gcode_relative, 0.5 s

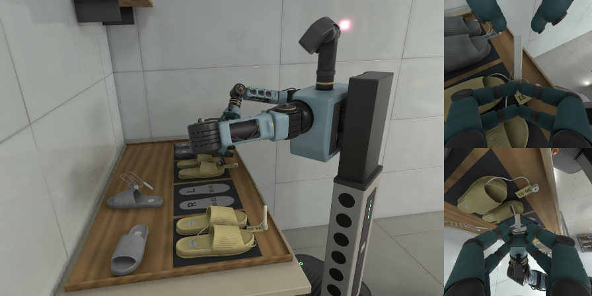R 467 66 166, -23 66 -72, -94 -34 0, 26, tips 18 -21 131, 19 21 131, -19 21 131, -19 -21 131. L 449 114 79, 24 -67 -71, -94 -34 0, 0, tips 19 8 109, 19 -9 109, -19 -6 108, -19 6 108. Base. Camera -381 1054 599, 62 -69 -37, -75 -66 -3

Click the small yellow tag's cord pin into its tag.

T1 G91 G1 X-6.0 Y16.6 Z-18.2 A-0.3 B0.0 C0.0 S25.7
T2 G91 G1 X0.0 Y0.4 Z0.1 A0.0 B0.0 C0.0 S0.2
